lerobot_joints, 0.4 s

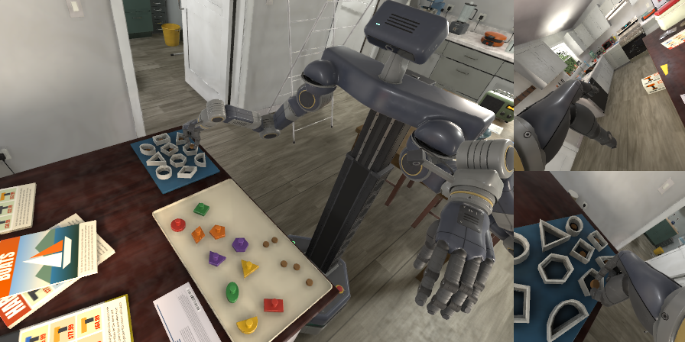R joints 80 39 -61 99 3 -97 57, 407 -522 56, 0 -2 -100, 27 -96 2, 9, tips 15 28 124, 15 60 126, 7 44 73, -10 40 64, -21 39 58. L joints 75 93 -45 109 59 -90 43, 489 380 410, 40 15 -91, -85 -31 -42, 96, tips 15 12 123, 21 -106 124, 4 -106 125, -13 -107 122, -28 -104 102. Torso joints 657. Base. Camera 880 356 821, -53 -52 -67, -77 63 12
{"right_j1.pos": 79.6, "right_j2.pos": 39.1, "right_j3.pos": -60.6, "right_j4.pos": 99.2, "right_j5.pos": 2.7, "right_j6.pos": -96.8, "right_j7.pos": 56.7, "right_grip.pos": 10, "right_thumb_x.pos": 14.8, "right_thumb_y.pos": 27.7, "right_thumb_z.pos": 124.1, "right_index_x.pos": 15.4, "right_index_y.pos": 60.3, "right_index_z.pos": 125.8, "right_middle_x.pos": 6.7, "right_middle_y.pos": 44.1, "right_middle_z.pos": 72.7, "right_ring_x.pos": -10.3, "right_ring_y.pos": 40.4, "right_ring_z.pos": 64.1, "right_little_x.pos": -21.5, "right_little_y.pos": 39.1, "right_little_z.pos": 58.2, "left_j1.pos": 74.6, "left_j2.pos": 93.3, "left_j3.pos": -45.2, "left_j4.pos": 108.7, "left_j5.pos": 59.3, "left_j6.pos": -90.1, "left_j7.pos": 42.7, "left_grip.pos": 100, "left_thumb_x.pos": 15.1, "left_thumb_y.pos": 12.0, "left_thumb_z.pos": 123.1, "left_index_x.pos": 21.1, "left_index_y.pos": -105.7, "left_index_z.pos": 124.2, "left_middle_x.pos": 4.0, "left_middle_y.pos": -106.2, "left_middle_z.pos": 125.3, "left_ring_x.pos": -12.5, "left_ring_y.pos": -106.9, "left_ring_z.pos": 121.5, "left_little_x.pos": -28.1, "left_little_y.pos": -104.4, "left_little_z.pos": 102.2, "t1.pos": 657.3, "forward.pos": 0.0, "left.pos": 0.0, "turn_left.pos": 0.0}

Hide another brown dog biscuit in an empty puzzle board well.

{"right_j1.pos": 80.6, "right_j2.pos": 38.3, "right_j3.pos": -60.8, "right_j4.pos": 97.5, "right_j5.pos": 2.0, "right_j6.pos": -94.0, "right_j7.pos": 56.0, "right_grip.pos": 0, "right_thumb_x.pos": 14.8, "right_thumb_y.pos": 30.5, "right_thumb_z.pos": 123.5, "right_index_x.pos": 15.3, "right_index_y.pos": 57.3, "right_index_z.pos": 124.9, "right_middle_x.pos": 6.6, "right_middle_y.pos": 44.0, "right_middle_z.pos": 72.6, "right_ring_x.pos": -10.3, "right_ring_y.pos": 40.5, "right_ring_z.pos": 63.9, "right_little_x.pos": -21.2, "right_little_y.pos": 39.1, "right_little_z.pos": 58.2, "left_j1.pos": 74.6, "left_j2.pos": 93.3, "left_j3.pos": -45.2, "left_j4.pos": 108.6, "left_j5.pos": 59.3, "left_j6.pos": -90.1, "left_j7.pos": 42.7, "left_grip.pos": 100, "left_thumb_x.pos": 15.1, "left_thumb_y.pos": 12.0, "left_thumb_z.pos": 123.1, "left_index_x.pos": 21.1, "left_index_y.pos": -105.7, "left_index_z.pos": 124.2, "left_middle_x.pos": 4.0, "left_middle_y.pos": -106.2, "left_middle_z.pos": 125.3, "left_ring_x.pos": -12.5, "left_ring_y.pos": -106.9, "left_ring_z.pos": 121.5, "left_little_x.pos": -28.1, "left_little_y.pos": -104.4, "left_little_z.pos": 102.2, "t1.pos": 657.4, "forward.pos": 0.1, "left.pos": 0.0, "turn_left.pos": 0.0}
